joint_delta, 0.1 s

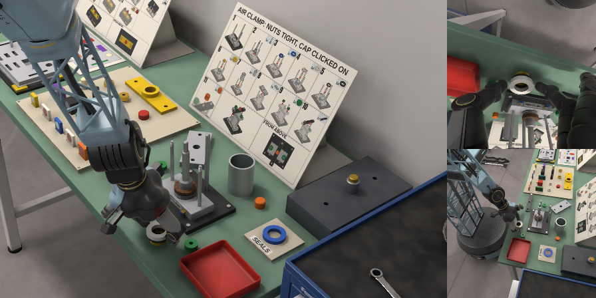R joints 68 41 34 133 -97 4 -51, 511 -256 36, 33 9 -94, -26 97 0, 55, tips 0 -40 175, 30 115 165, 0 38 178, -30 111 166. Torso joints 569. Base. Camera -7 -1116 981, 50 63 -60, 80 -60 4

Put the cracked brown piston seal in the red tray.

R505488506501643498361501t500499500i500509493m500500500r500509494 T501 B500500500
